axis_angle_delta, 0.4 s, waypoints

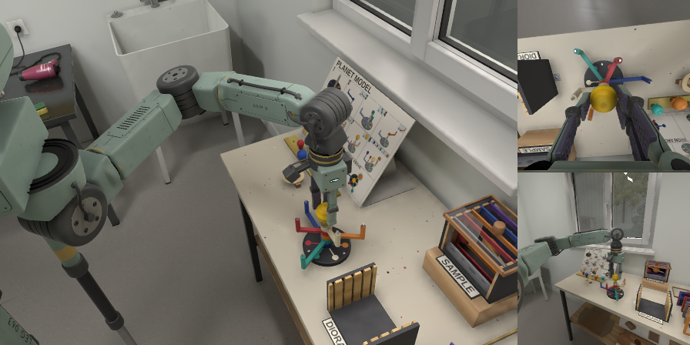R 709 16 130, 0 0 -100, -6 100 0, 41. Base. Camera 523 -578 801, 7 75 -66, 98 -19 -11

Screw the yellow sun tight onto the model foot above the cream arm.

position: 0.0 0.0 0.0; rotation: 0.00 0.00 -1.00 50.2; gripper: 3.3
base: 0.0 0.0 0.0
